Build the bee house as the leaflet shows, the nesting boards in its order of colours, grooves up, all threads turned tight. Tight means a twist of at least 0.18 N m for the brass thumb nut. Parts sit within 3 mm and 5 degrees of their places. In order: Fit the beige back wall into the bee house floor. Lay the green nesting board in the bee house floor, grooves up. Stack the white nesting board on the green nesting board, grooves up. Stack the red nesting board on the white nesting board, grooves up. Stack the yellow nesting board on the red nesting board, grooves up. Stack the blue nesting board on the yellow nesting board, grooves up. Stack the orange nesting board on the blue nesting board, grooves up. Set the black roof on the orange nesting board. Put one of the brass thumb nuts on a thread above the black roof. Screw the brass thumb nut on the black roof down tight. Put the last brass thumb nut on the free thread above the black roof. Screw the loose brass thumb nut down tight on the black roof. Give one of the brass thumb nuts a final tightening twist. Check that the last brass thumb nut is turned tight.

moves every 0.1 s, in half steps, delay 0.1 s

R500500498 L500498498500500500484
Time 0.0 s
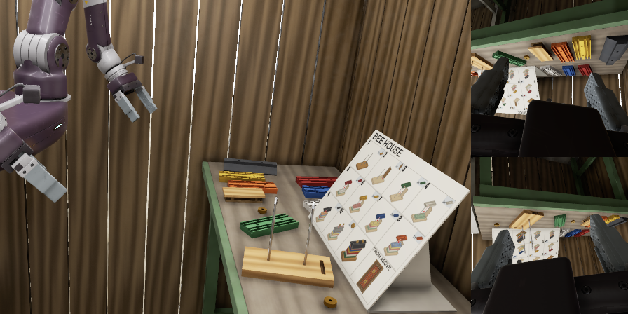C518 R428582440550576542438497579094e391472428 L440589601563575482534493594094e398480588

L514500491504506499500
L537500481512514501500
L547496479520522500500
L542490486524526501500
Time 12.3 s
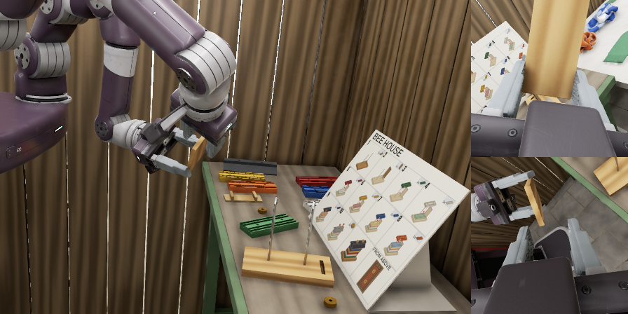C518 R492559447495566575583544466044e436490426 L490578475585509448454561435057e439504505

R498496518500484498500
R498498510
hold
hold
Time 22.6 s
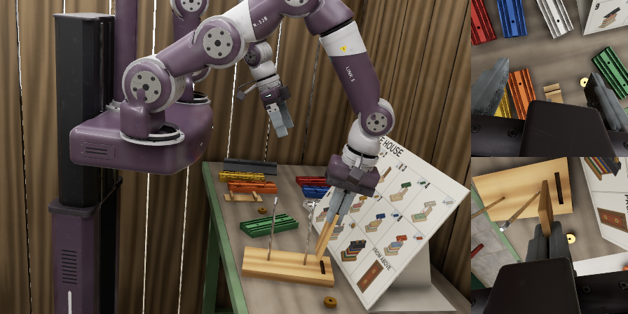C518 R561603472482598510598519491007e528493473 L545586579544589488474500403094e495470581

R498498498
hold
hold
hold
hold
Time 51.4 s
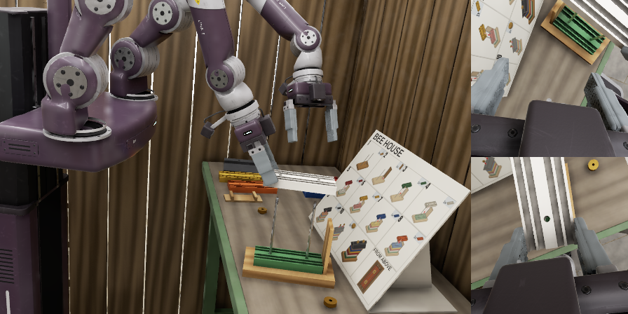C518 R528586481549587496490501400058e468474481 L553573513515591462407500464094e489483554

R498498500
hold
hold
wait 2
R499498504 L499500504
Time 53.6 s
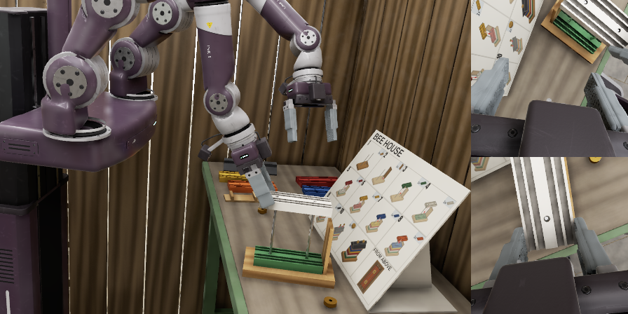C518 R528599480550586495490499400058e477482482 L553573513515591462407500464094e489483554

R498568500
R496568501
R496568501
R496566501
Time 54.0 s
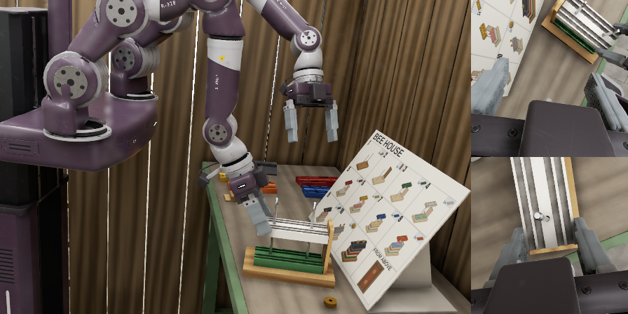C518 R528615480550587495490499400058e488495483 L553573513515591462407500464094e489483554

R496562501
R496542501
R496522499
R496508499
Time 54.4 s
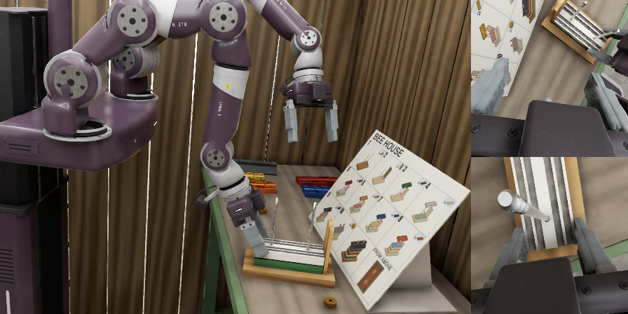C518 R528626480550586495491499400058e495507483 L553573513515591462407500464094e489483554

hold
R498502500500502500500
hold
hold
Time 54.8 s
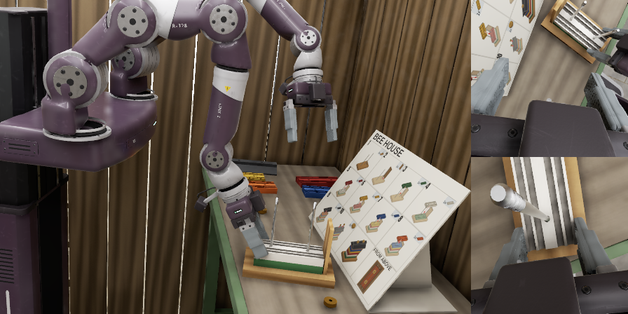C518 R528627480550586494490499400058e495508483 L553573513515591462407500464094e489483554

R498502502500500500537 L498498500500500500484
hold
hold
hold
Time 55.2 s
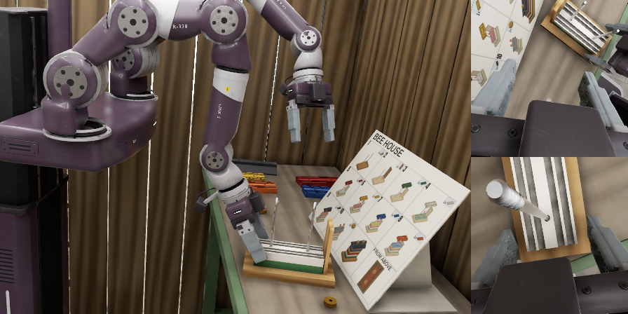C518 R528627480550586494490499401094e496509484 L553573513514591462407500464078e489483554

R494490501 L498500508
R475458503 L501512543498492498500
R458426503500496500500 L503524582495482497500
R466434505500484498500 L497524602495476495500
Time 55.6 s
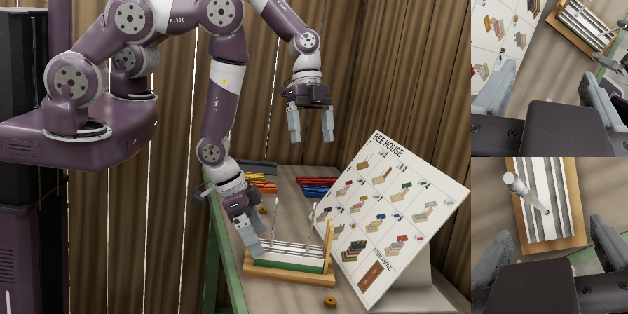C518 R524621480550586495490499400094e494505484 L554576519517591461408500460078e489483556

R484458501501470496500 L491522607495472495500
R493474494503464497500 L490520604495468493500
R498478491505462497500 L488520602497466493500
R499480487505462497500 L486518601499464496500
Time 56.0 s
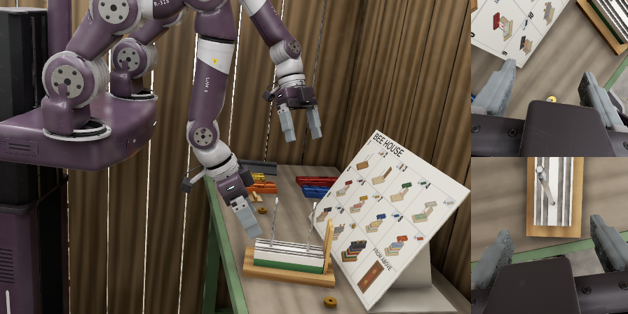C518 R521613481552585505509500400094e487495477 L552580540528588461417501444078e487480567

R499480487505464495500e493494468 L484516601501464496500e494490540
R501482488507464497500e495492448 L483518599501464496500e494494536
R501484484507462497500 L485520597503464497500e495502534
R502486482507462497500 L489522592504464501500e498508530
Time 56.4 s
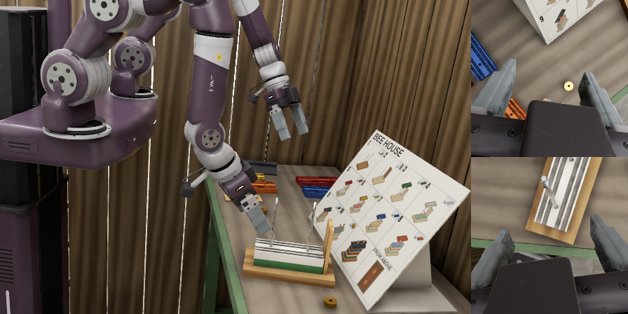C518 R521608478550583526540504409094e485492466 L549585564541586471438503421078e485478576

R502486480506462499500 L492524586503462503500e502510527
R505486478504462501500 L495524583503462503500e509512526
R505486477502464498500 L497526579503464505500
R505488477502464498500 L502530576503464507500
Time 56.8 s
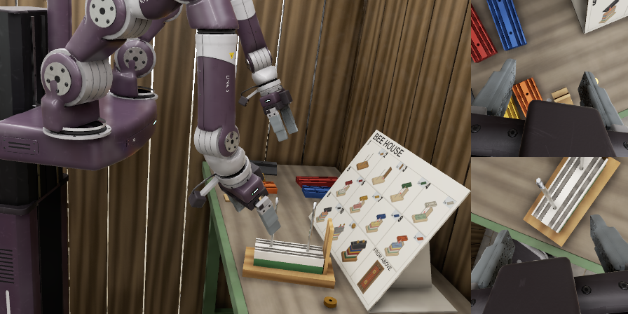C518 R522605474540581542565507424094e484491456 L547590583546588485462504408078e485480582

R507488475502462500500 L507534573503462505500
R512488472502462500500 L512538568501462504500
R513486468500462500500 L517542563499464504500
R515486466498462498500 L526546559498464502500
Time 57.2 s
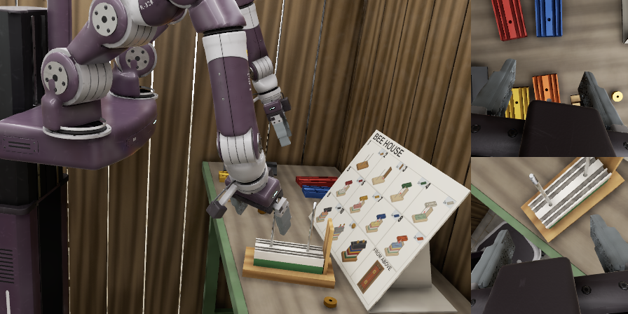C518 R525603468527580553583509445094e485493449 L549599598544590498489503401078e490486588

R520486465498462498500 L533552556498464500500
R524484464498462498500 L540562550498464500500
R526480463499462496500 L544570542498468498500
R533478460497464495500 L543572528498480498500
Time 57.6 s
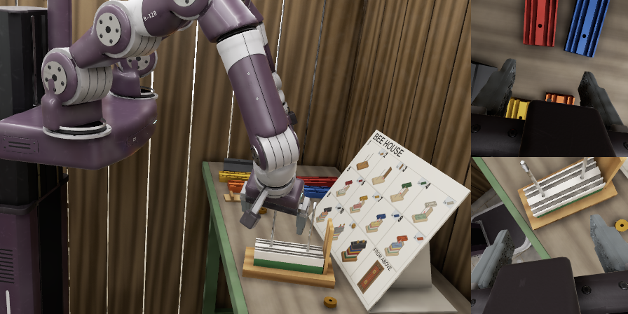C518 R530599460511580558596506472094e487497446 L557613610542590507515501401078e498498593

R540474455497466493500 L538566514
R547470453500468492500 L529548508
R549466453500474492500 L518528504
R540472466499486496500 L510510502
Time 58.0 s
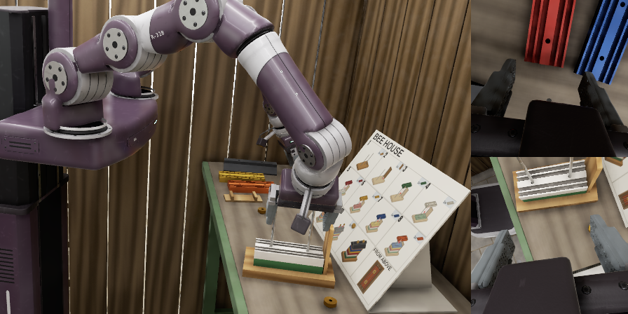C518 R540594449500581559600502498094e491505443 L564626613542590509521500402078e505513596

R527480479500496498500
R512488490
hold
R500498502
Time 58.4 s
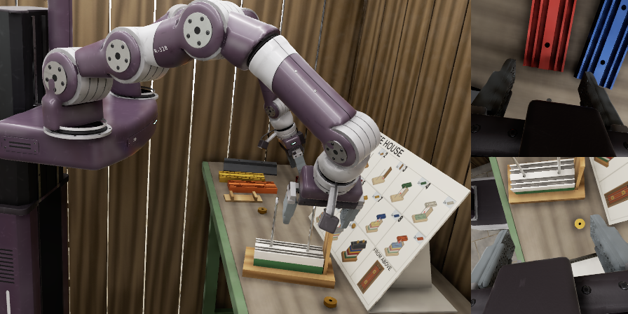C518 R545590445498581559600501502094e493511441 L564627613543590509521500402078e505515596

hold
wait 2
L498498498
hold
hold
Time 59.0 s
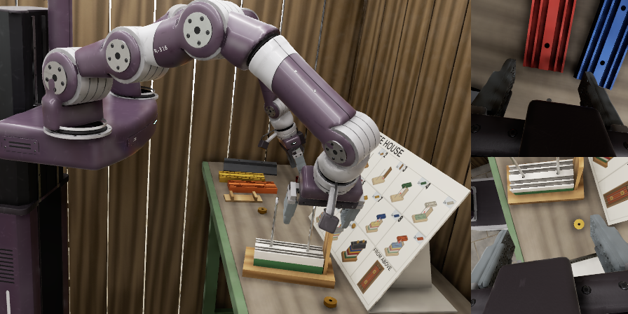C518 R545590445499581559600500502094e493511441 L565627613543590509521500402078e505515596

hold
L508522510
L521544519
L523548515500502498500
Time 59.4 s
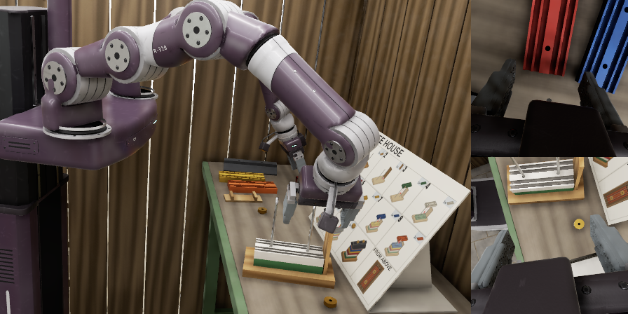C518 R545590445499581559600500502094e493511441 L566628614543590509521500402078e507517596

L519536508
L507518504
hold
hold
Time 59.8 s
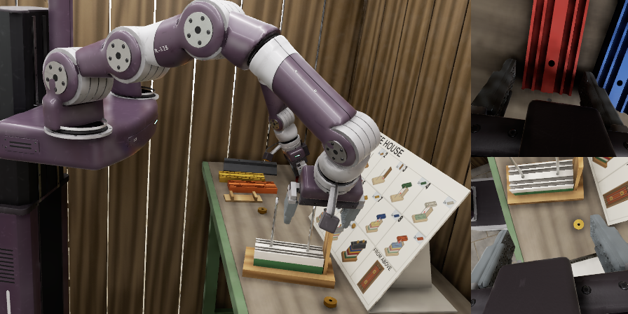C518 R545590445499581559600500502094e493511441 L570637616543590509520500402078e510525598

hold
L498500500500500500460
L498500500500500500460
L496498499500500500460
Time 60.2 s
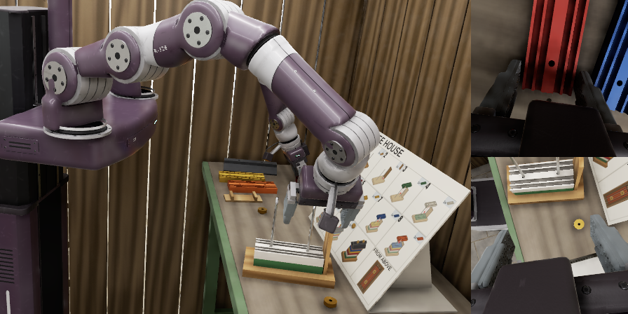C518 R545590445499581559600500502094e493511441 L570637616543590509520500402067e510526598

L496496499500500500490
L497490497500500500490
L497452495500500500490
L493412492
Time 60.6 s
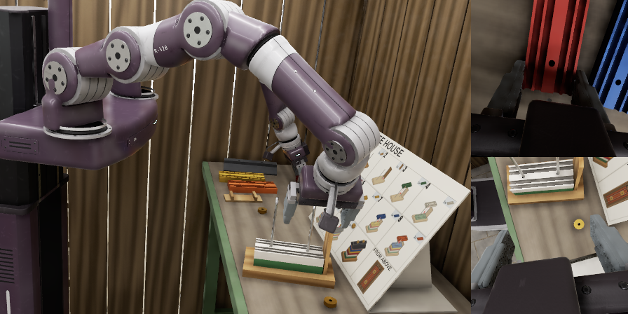C518 R545590445499581559600500502094e493511441 L570636616543590509520500402057e510525598

L483402474
L475408454
L471420443500504500500
L470434438500506498500
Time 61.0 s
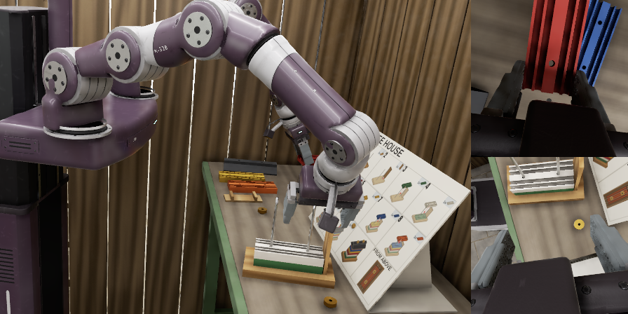C518 R545590445499581559600500502094e493511441 L568617611544589510520501402057e506506594

L468440432502506498500
L461440424502506498500
L456440417502506498500
L457444413500506498500
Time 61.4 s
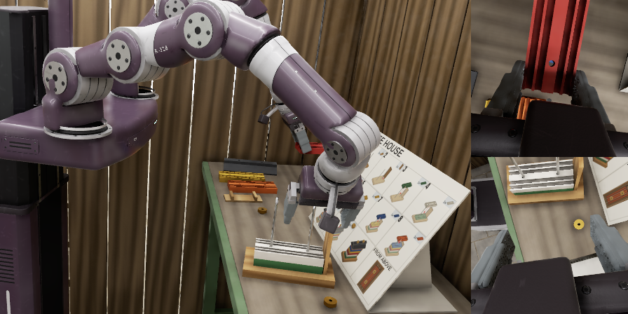C518 R545590445499581559600501502094e493511441 L561600595545589509516502401057e497493583

L460448412500508500500
L462452410500508500500e455460453
L462456408500508502500e456466456
L460460408500508502500
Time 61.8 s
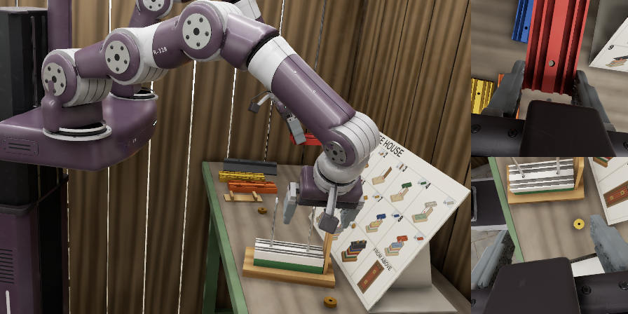C518 R545590445499581559600501502094e493512441 L554589575546588508511503401057e485484572

L461462406500510502500
L462468402498510502500
L462474400497508503500
L462476400497508503500
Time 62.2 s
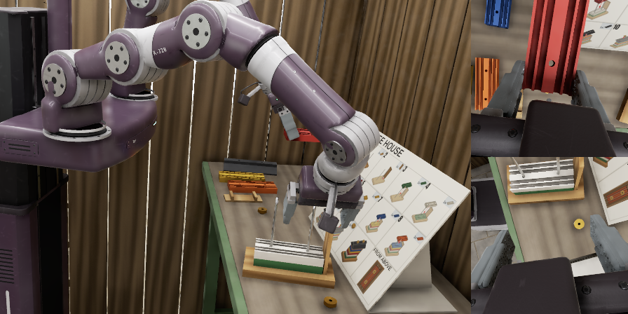C518 R545590445499581559600500502094e493512441 L546581554546589505505504400057e475478563

L463482398497510503500
L465486396495510503500
L467492397495508503500
L467500397498508502500
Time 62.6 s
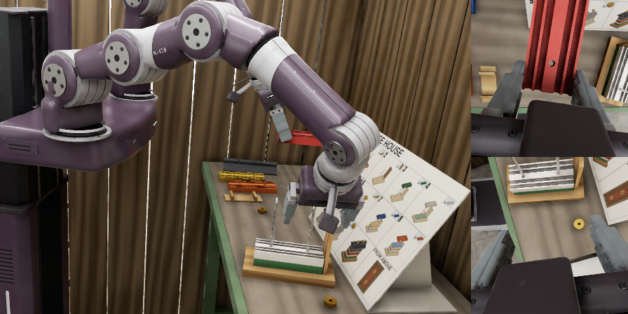C518 R545590445499581559600500502094e493512441 L539577532544590502499503400057e470476555

L471504396498508502500
L473510396496508501500
L475516396496506499500
L475520396496506499500
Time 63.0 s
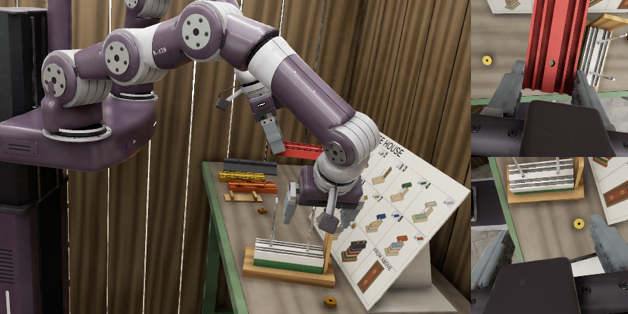C518 R545590445499581559600500502094e493512441 L533579509543590499494502400057e469479545

L478522403496506499500
L482522412
L485520427498504500500
L488516442
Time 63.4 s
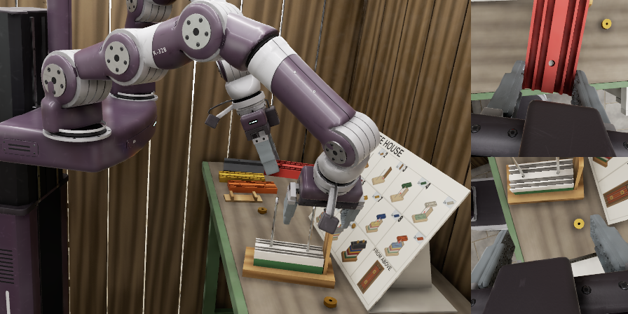C518 R545590445499581559600500502094e493512441 L530584489544590497491501400057e470486532

L490510459
L493506476
L495502487
hold
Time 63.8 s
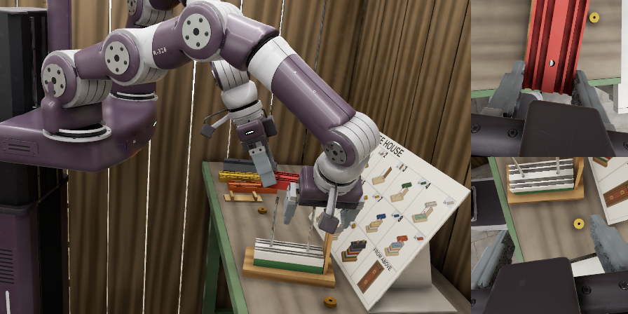C518 R545590445499581559600500502094e493512441 L528587480543590496490501401057e470490526

hold
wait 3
L499496506
hold
hold
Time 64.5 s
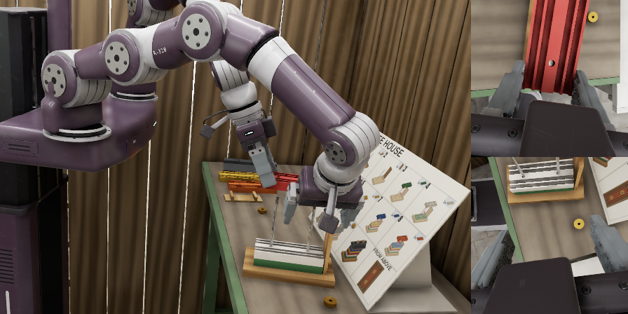C518 R545590445499581559600500502094e493512441 L528587480544590496490500401057e470491526

hold
L498500502
L501514504500498498500
L503528507501498496500
L503528507
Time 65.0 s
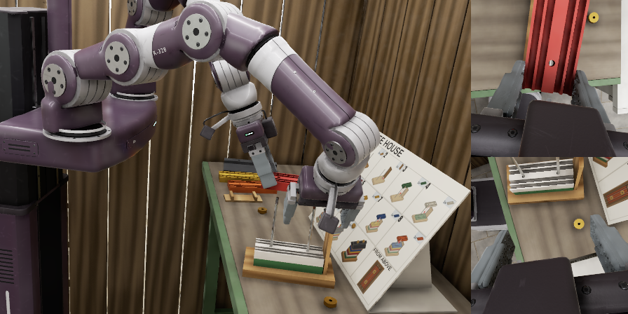C518 R545590445499581559600500502094e493512441 L529588481544590496490501400057e471491525

L499520504
L497514503
L497512503
L497510503
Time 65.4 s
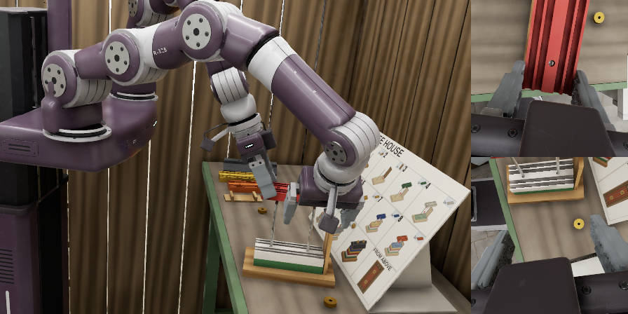C518 R545590445499581559600500502094e493512441 L529593481545589497491501400057e472495524

L500508502
hold
L498500502
hold
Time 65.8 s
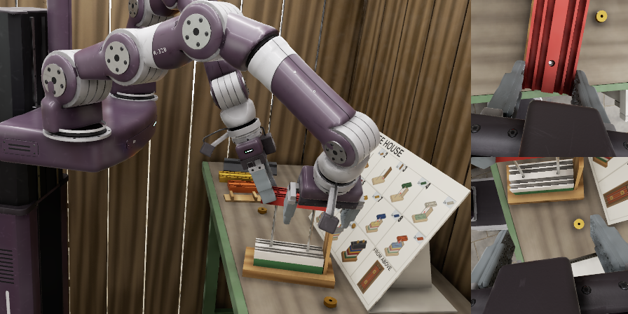C518 R545590445499581559600500502094e493512441 L529596481545589497491501400057e473496523

hold
L498530502
L498562502
L500576502
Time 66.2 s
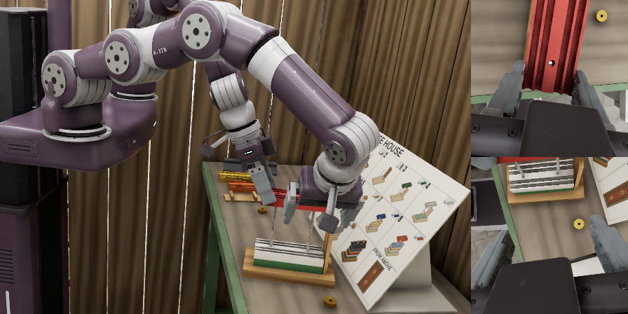C518 R545590445499581559600500502094e493512441 L529596481545589497491501400057e473498522

L500576502e517556477
L498576502e518556475
L496572501
L496552501
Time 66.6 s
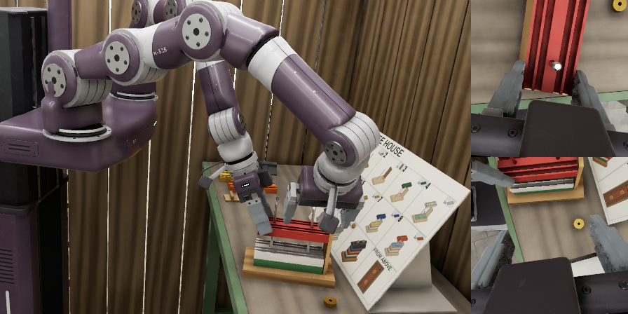C518 R545590445499581559600500502094e493512441 L529616481545589497491501400057e477509518

L497528503
hold
hold
L498500502
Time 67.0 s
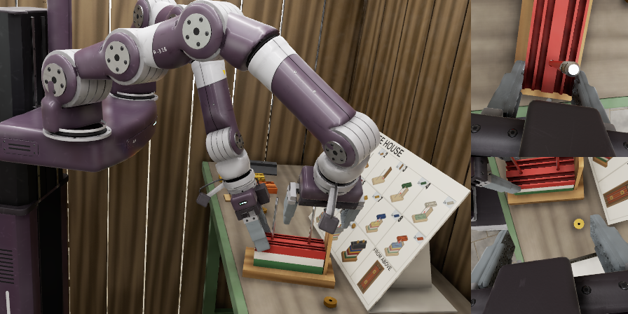C518 R545590445499581559600500502094e493512441 L529623481545589497491501400057e478515516

hold
L498500502500500500521
hold
hold
